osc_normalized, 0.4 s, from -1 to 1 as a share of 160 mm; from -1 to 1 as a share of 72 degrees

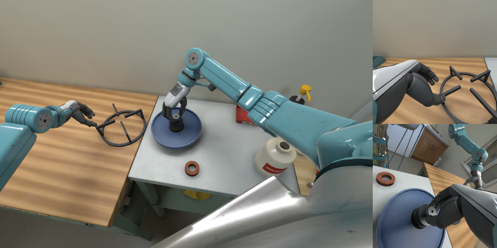R 506 -200 106, 0 0 -100, -10 100 0, 19, tips 15 28 124, 24 63 125, 6 62 125. L 634 87 113, 2 -42 -91, -100 -4 0, 37, tips 15 -21 124, 21 -72 125, 4 -73 125. Base. Head -28 52. Camera 107 -35 607, 54 -29 -79, -47 -88 0

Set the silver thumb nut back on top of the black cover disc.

[0.004, 0.007, -0.018, 0.000, 0.000, 0.007, 0.91, 0.000, 0.000, 0.000, 0.000, 0.000, 0.000, 0.000, 0.000, 0.000, 0.000, 0.000, 0.000, 0.000, 0.000, 0.000, 0.25, 0.000, 0.000, 0.000, 0.000, 0.000, 0.000, 0.000, 0.000, 0.000, 0.000, 0.000, 0.000, 0.000, 0.000]
